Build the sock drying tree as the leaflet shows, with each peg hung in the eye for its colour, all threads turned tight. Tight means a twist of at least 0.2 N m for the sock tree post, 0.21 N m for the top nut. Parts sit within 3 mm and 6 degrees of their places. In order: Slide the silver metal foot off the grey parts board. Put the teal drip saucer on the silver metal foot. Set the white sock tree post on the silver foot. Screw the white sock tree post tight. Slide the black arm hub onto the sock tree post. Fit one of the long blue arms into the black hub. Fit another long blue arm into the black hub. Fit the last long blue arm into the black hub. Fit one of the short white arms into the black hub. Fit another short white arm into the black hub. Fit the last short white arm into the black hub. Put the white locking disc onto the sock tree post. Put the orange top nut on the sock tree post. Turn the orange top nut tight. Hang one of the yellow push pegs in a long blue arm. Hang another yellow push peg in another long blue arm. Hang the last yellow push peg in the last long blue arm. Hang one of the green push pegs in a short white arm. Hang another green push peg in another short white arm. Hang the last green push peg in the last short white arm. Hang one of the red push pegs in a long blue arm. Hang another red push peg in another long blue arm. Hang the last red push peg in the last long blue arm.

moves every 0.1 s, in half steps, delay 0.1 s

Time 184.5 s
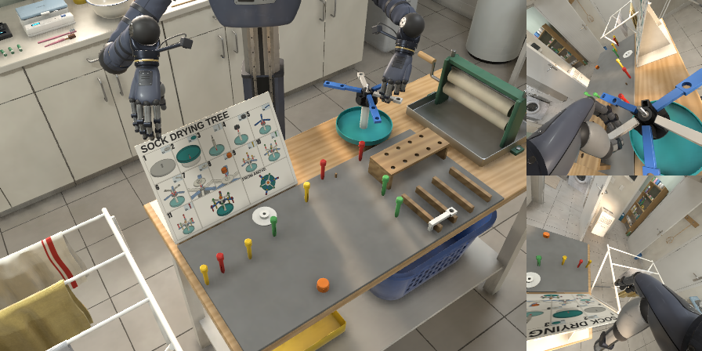C545 R419701505500600500498500400096t515488623i521606624m504606625r487607622l472604602e376698579 L582742576499600500547501588020t514471624i524437625m507437625r490457556l478459551e583696674

L501458486500494500500i500485500m500485500r500503505e495524484
L510466457500488500500r500501506l501501506e516530459
L519484423500480500500l500500504
L527498398500474500500r500499503l500500503
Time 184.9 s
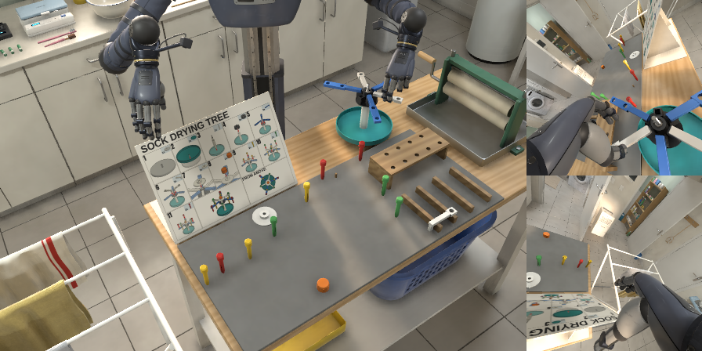C545 R419701505500600500498500400096t515488623i521606624m504606625r487607622l472604602e376699578 L584736568499600500539501592047t515484624i524423625m507422625r490459563l478460557e586702665

L532506384500470500500r500500502l500500502
L532508380500468500500r500500502
L530510382500468498500e525524392
L528516382498466498500r500501501l501500501
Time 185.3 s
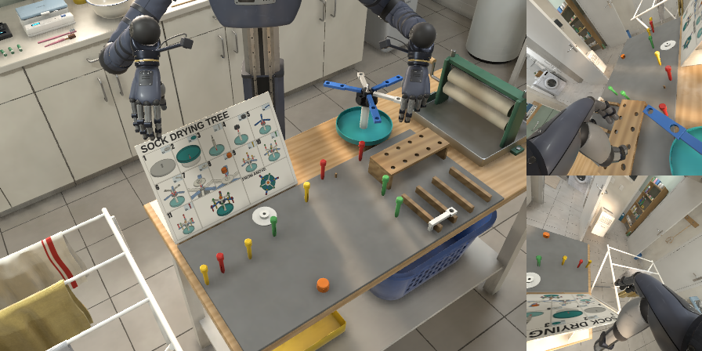C545 R420701505500600500498500400096t515488623i521606624m504606625r487607622l472604602e376698578 L591738543499600501517500599048t515485624i524422625m507422625r490459565l478460559e594707643

L528524382498466500500
L528534386498466500500l501501501
L528540386498464498500
L528548388498464498500
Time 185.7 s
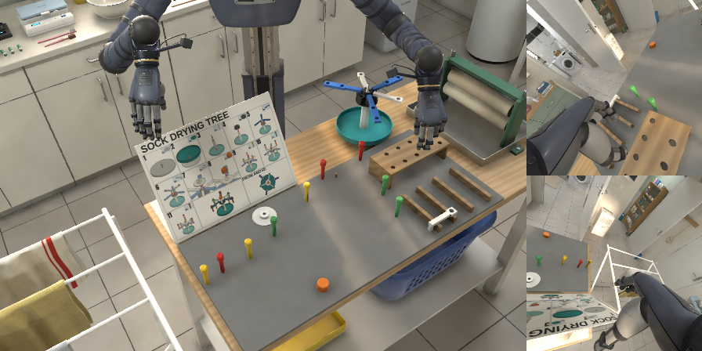C545 R420701505500600500498500400096t515488623i521606624m504606625r487607622l472604602e376698579 L597744518499600500491500600048t515485624i524422625m507422625r490460566l479461560e593711620

L525552392498464498500
L523558394498464498500
L523560396498464498500
L523560398498464500500
